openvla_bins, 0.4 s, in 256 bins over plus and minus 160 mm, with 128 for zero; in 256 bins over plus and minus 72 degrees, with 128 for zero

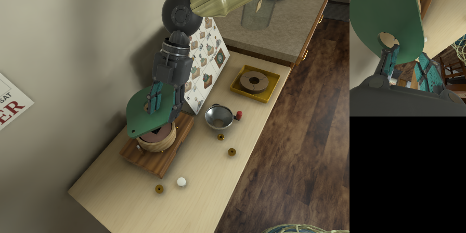R -29 -19 517, -19 84 51, 89 37 -27, 50. Camera 675, -12 -57 -82

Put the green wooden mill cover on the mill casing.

124 149 168 128 129 129 90
